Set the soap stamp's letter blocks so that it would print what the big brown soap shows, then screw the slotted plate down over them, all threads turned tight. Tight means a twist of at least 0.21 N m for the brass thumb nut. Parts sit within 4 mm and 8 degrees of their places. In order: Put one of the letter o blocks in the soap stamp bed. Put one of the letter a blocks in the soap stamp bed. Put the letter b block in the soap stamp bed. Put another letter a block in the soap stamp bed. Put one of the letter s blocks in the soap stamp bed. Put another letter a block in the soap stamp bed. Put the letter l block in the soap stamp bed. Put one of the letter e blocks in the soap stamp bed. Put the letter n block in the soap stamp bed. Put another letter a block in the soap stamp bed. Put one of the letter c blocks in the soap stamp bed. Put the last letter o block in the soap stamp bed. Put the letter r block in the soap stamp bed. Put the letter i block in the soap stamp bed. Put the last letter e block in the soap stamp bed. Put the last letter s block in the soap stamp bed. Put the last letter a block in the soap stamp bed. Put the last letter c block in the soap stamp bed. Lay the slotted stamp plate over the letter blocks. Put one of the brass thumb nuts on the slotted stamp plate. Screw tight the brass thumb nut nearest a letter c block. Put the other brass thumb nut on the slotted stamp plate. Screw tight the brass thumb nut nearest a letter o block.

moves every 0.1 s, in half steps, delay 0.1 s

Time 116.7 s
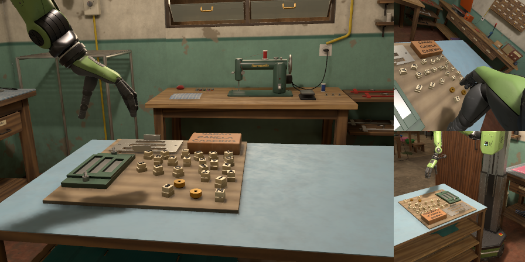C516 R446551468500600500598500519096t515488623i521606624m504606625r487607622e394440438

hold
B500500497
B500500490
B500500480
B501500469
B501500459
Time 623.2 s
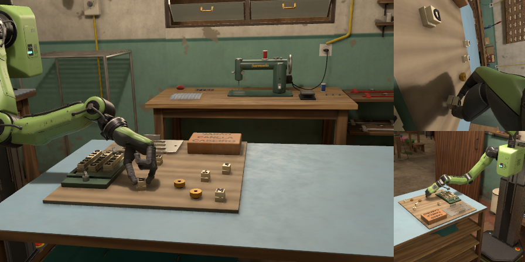C516 R463595470501580440600499501008t515532625i515564625m507544571r490541563e370569507

R504498494538552494500
R502498494536552490500
R500498492533554488500
R500498492531554486500
R498498492527554483500
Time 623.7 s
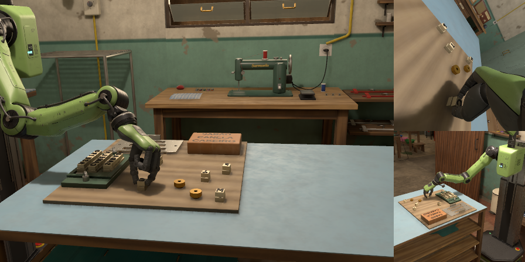C516 R464595469486596474588500453008t515532625i515564625m507544571r490541563e378564506

R498498494525554479500
R496498494525556477500
R496498494523554475500
R494500496521554471500
R492502496518552467500
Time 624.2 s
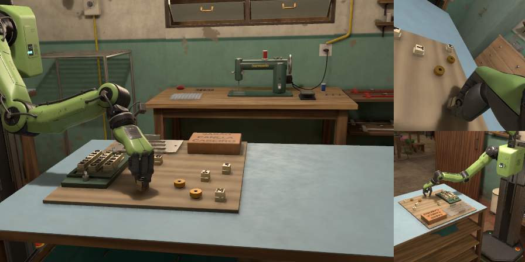C516 R463595469501600501555500416008t515532625i515564625m507544571r490541563e378563505

R492502498516548463500
R492502498514542461500
R494500500509526474500
hold
hold
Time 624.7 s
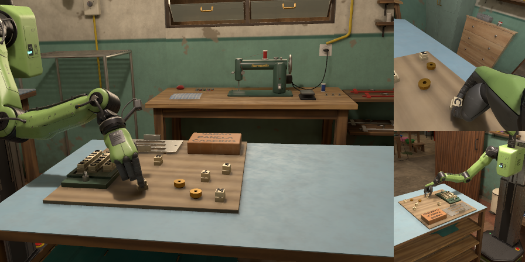C516 R463595469530595507523500403007t515532624i515564625m507544571r490541563e370566503

R502500500500500500500
Ri500499500m500500499r500500499
Rt500501500
Rt500499500i500501500m500500501r500500501
Rt500498500i500502500m500500501r500500501
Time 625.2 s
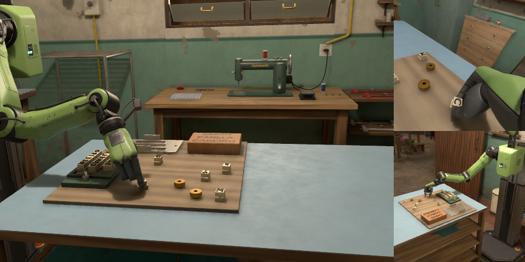C516 R463595469530595507523500403008t515531625i515565625m507544571r490541563e371566503

Rt500496500i500504500
hold
Rt500496500i500501500m500500501r500500501
Rr500499502
Rm499500502
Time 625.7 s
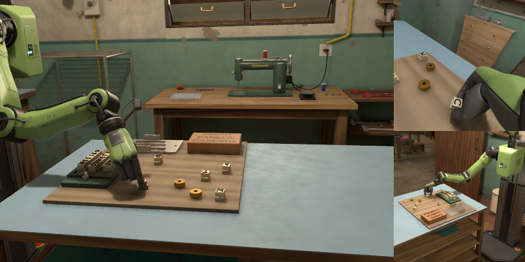C516 R463595469530595507523500403015t514527625i515568625m507544572r490541564e371566503

hold
hold
R500494500m500500501
R500486500498498502500
R504478500495486514500
R506478502489470531500
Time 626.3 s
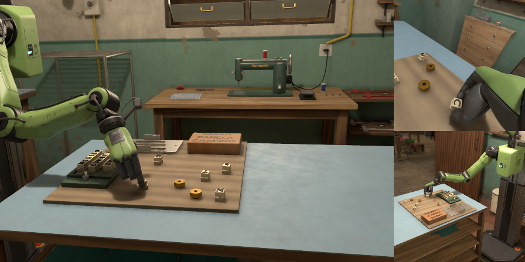C516 R463594469528596507525499403015t514526625i515568625m506544574r490540565e372565503

R508484504484452541500r500500501
R508492504478440543500
R506498506474432539500
R504500508470428535500
R502500508467428530500
